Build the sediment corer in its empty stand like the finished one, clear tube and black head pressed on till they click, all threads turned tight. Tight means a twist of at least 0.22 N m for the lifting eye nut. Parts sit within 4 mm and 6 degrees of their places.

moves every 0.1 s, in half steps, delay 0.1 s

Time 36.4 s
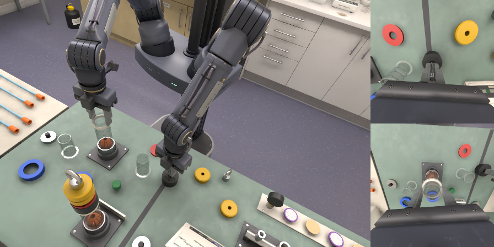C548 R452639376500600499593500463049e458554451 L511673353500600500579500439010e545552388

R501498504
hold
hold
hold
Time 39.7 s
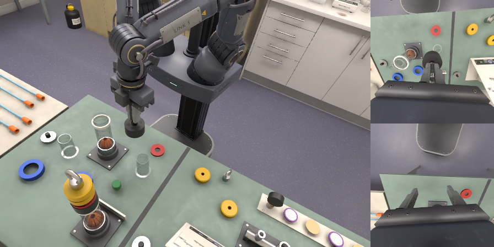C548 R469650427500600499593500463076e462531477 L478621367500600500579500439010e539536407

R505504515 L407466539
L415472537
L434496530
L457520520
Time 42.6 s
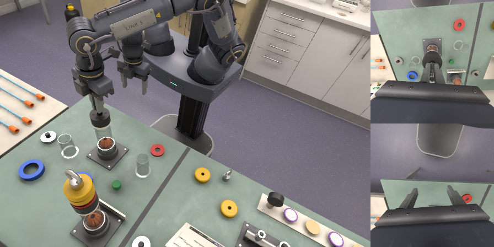C548 R470652431500600500593500463076e463531478 L452627377499600500579500439010e520543407

hold
L502522502
L502516502
L502508502
L502504502
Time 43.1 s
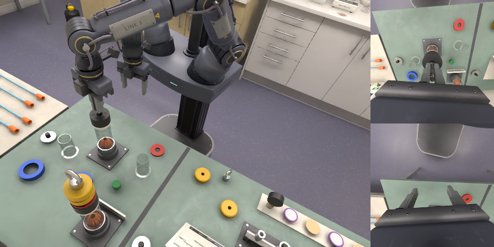C548 R470652431500600500593500463076e463531478 L452627377500600500579500439010e520544407

hold
hold
L503502504
hold
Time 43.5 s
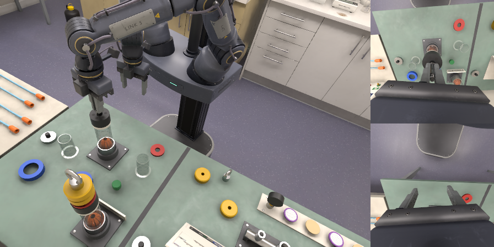C548 R470652431500600500593500463076e463531478 L452627377500600500579500439010e520544407

L502502502
hold
hold
L500498502
hold
hold
hold
L502498502500500500521
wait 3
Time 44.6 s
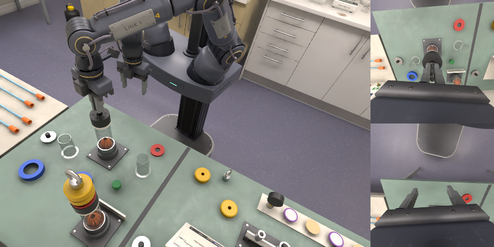C548 R470652431500600500593500463076e463530478 L452627377500600500579500439010e521543407

hold
hold
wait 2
L501488504
L503470504
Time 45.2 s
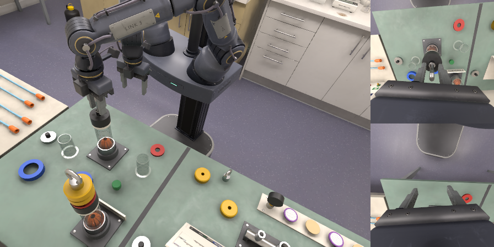C548 R470652431500600500593500463076e463530478 L452626376500600500579500439031e521543407

L502438502
L506414499
L519414495500496500500
L536434488500492500500
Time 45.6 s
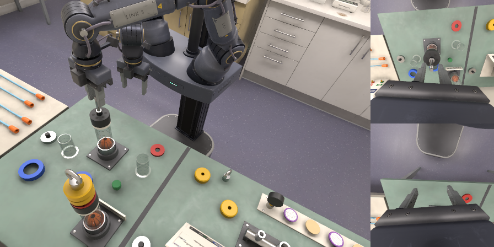C548 R470652431500600500593500463076e463530478 L452616376500600500579500439031e523541409

L561474475500486500500
R502500500 L579514466500478500500
R508504490 L591542462500474500500
R516510477 L595552461500474500500
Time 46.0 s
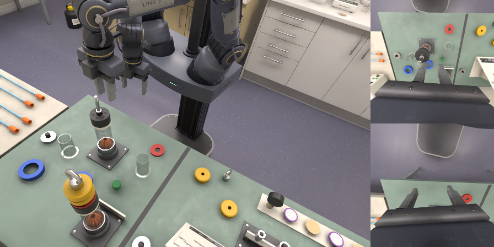C548 R470652431500600500593500463076e463531478 L464609371500600500585500447031e531537410

R529518454 L595558461500476500500
R539528434 L592558459500476500500
R549534418 L594558459500476500500
R552536414 L593556461500476500540
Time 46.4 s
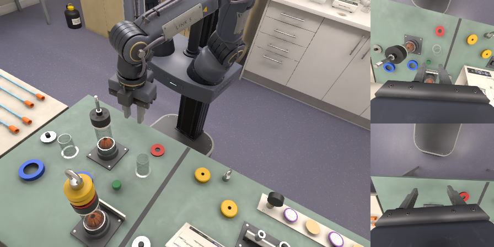C548 R475656422500600500593500463076e466535469 L483621363499600500593501463031e541535408

R553536409500500500500 L595556461500476500540
R553536409 L593556461500476500540
R553536409 L593558461500476498540
R550536416 L591556462500478498538
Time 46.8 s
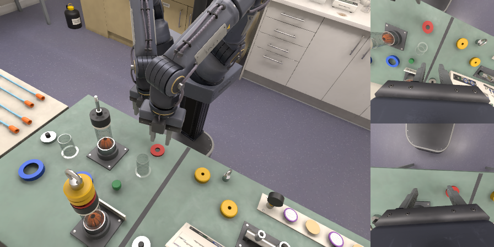C548 R486664403500600501593501463076e474547454 L503633354499600500598501480040e548536405

R544530427 L591556462500478500500
R538526439 L595558461498476500500
R525516457498502500500 L593556461498476500500
R514510475 L591556462500476500500
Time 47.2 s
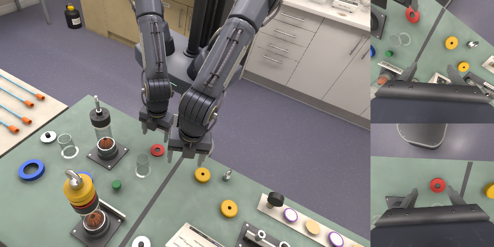C548 R496670387500600501593501463076e481560444 L522646345499600500600501497078e553539400

R506502489 L593556461500476500500
L591556462500476500500
L593556461498476498500
L593556461498476498500
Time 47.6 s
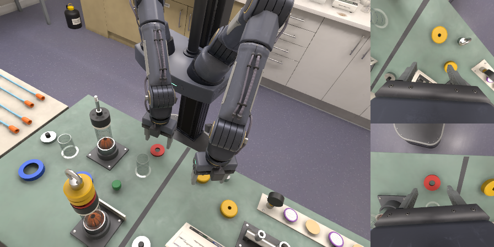C548 R498672383499600500593501462076e483564443 L541658337499600500599501514078e557546393

L581548465500478500500
L566540472500482500500
L546528482500488500500
L527514491498494500500
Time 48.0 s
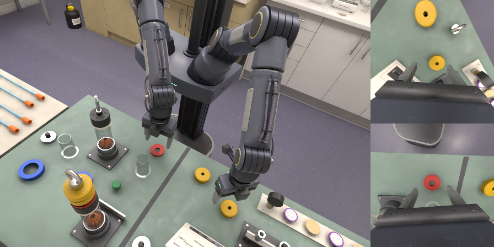C548 R498672383499600500593501462076e482564443 L558668329499600500596501529078e562555386

L514504498
L504500499
hold
L498498502
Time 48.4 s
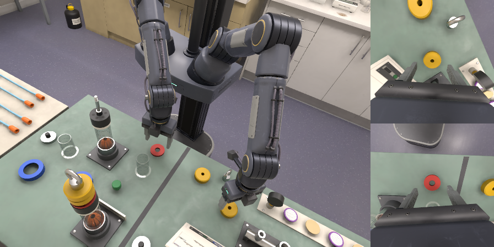C548 R498672383499600500593501462076e482564443 L562671328499600500595501532078e564557385

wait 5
R498498502 L498496502
hold
hold
hold
R499512504
R499528504
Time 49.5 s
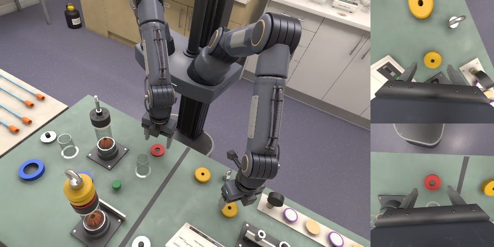C548 R498672383499600500593501462076e482564443 L561671328499600500595501532078e564557385

R499548504
R500556502
R500548502
R498532502
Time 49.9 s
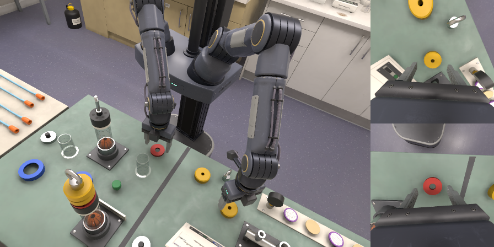C548 R498680383499600500593501462076e483569440 L561671328499600500595501532078e564557385

R498514502
hold
hold
R501498504500500500466
hold
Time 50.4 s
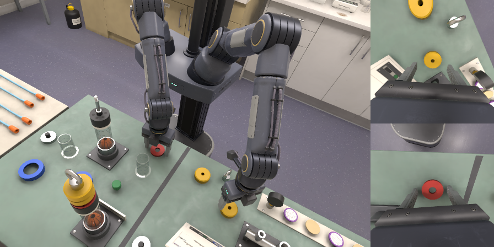C548 R497685383499600500593501462076e483572439 L561671328499600500595501532078e564557385

hold
R498500502
hold
hold
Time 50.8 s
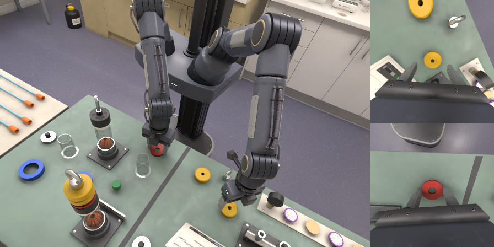C548 R498685383499600500593501462054e483572439 L561671328499600500595501532078e564557385

L498498502
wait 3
R500484502
R498466502500500498500
R496436501
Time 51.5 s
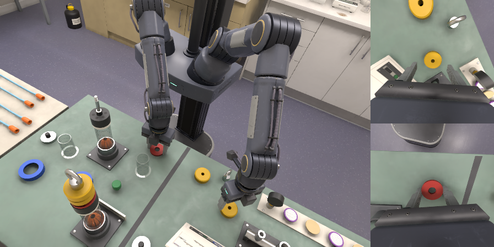C548 R497683383499600500593501462054e483572439 L561671328499600500595501532078e563557385

R490410500
R482392499
R471388499
R461388497
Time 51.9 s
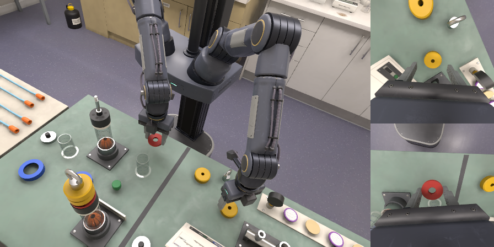C548 R495665383500600500593499463054e480561444 L561671328499600500595501532078e563557385

R453392496
R448392495
R449394497
R450394495
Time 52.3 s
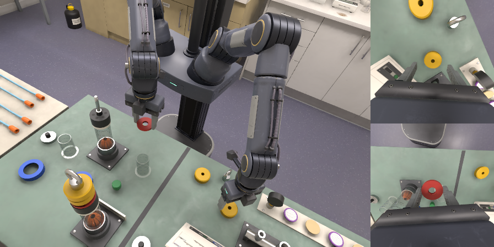C548 R485642381501600500593499463054e474551451 L561671328499600500595501532078e563557385

R448392495
R446392495
R449394497
R446396495
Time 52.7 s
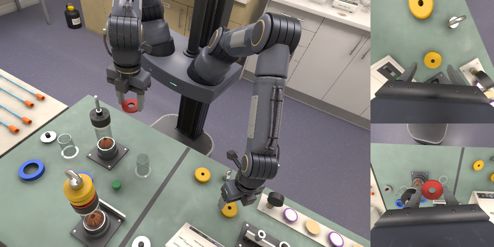C548 R474621380501600500593499463054e469545457 L561671328499600500595501532078e563557385

R442402496
R428428492
R415460491
R424502493
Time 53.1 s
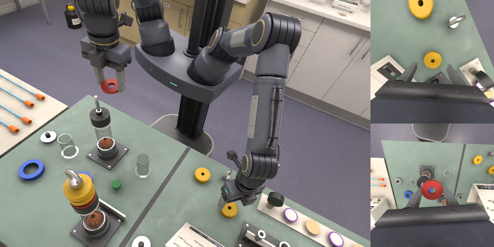C548 R461603378501600500593499463054e464545457 L561671328499600500595501532078e563557385

R449532497
R476538500
R490530502
R498516502
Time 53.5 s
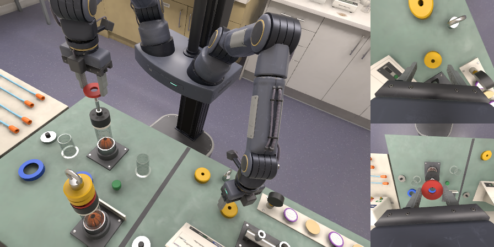C548 R452609377501600500593500463054e459549455 L561671328499600500595501532078e564557385

hold
hold
R501498504
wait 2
R501508504 L501512504
R502518502 L501528504
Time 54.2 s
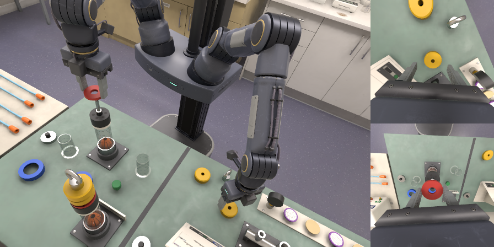C548 R452610377500600500593500463054e459549455 L561671328499600500595501532078e564557385

R500528502 L500548502
R500536502 L500556500
R499546504 L500548502
R501550504 L501530504500500500467
